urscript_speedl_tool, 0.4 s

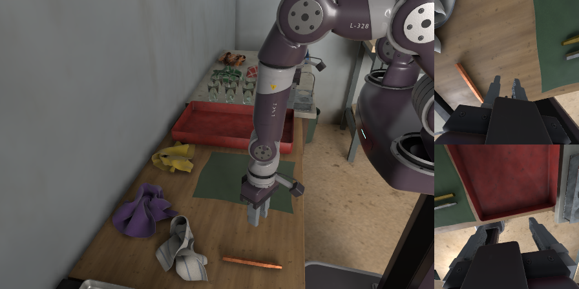R 258 468 1013, 0 100 0, 26 0 97, 94. L 95 584 555, -1 100 1, 67 0 74, 28. Base. Camera 1419, -1 55 84, 100 2 0

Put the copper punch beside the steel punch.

speedl(in_tool([0.000, 0.000, 0.000, 0.00, 0.00, 0.00]), a=5) # right
rq_move(0) # right
speedl(in_tool([-0.061, -0.116, -0.001, 0.00, 0.00, -0.64]), a=5) # left
rq_move(170) # left
set_base([0.000, 0.000, 0.000])
